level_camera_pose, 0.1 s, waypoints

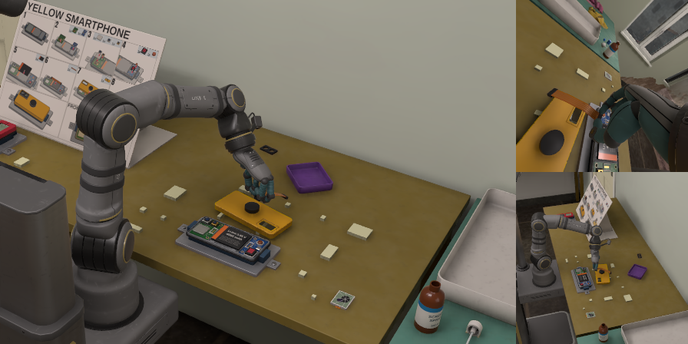R 51 904 1329, 1 100 1, 61 0 -79, 5, tips 14 25 91, 16 49 92, 5 38 53. Base. Camera 991, 3 53 85, 100 -6 0
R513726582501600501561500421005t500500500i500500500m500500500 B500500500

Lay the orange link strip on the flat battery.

R508726581500600500541500409000t500506498i501494497 B500499500
